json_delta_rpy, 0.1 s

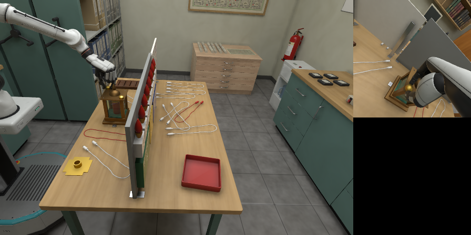R 644 113 193, 1 -9 -100, 100 -1 1, 9, tips 21 44 176, 22 87 177, 9 62 94, -14 58 83, -30 58 75. Base. Camera 993 -990 753, 5 82 -57, 100 -2 6

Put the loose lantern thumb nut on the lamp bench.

{"arm": {"position": {"x": -0.1, "y": -0.3, "z": 0.9}, "grip": 0.00}}
